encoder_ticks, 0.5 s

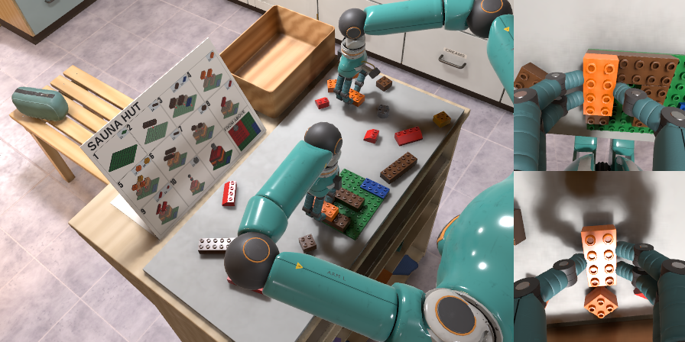R joints 121 71 -94 80 106 -83 -52, 594 -296 898, 0 -1 -100, 9 100 -1, 25, tips 0 -20 145, 12 22 146, -12 23 146. L joints 126 54 -83 111 -76 85 -4, 440 61 920, 1 3 -100, 4 -100 -3, 26, tips 0 21 144, 12 -21 146, -12 -21 146. Torso joints 384. Base. Camera 46 583 1951, 45 -40 -80, -77 -63 -13
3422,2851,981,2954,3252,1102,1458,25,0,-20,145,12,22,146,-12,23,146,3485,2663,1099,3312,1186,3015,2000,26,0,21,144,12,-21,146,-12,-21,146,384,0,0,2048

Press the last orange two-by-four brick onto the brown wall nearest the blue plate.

3496,2835,981,3068,3280,1079,1581,11,0,3,134,12,2,139,-12,3,139,3508,2674,1100,3308,1213,3022,1989,36,0,27,145,12,-25,146,-12,-25,146,382,0,0,2048
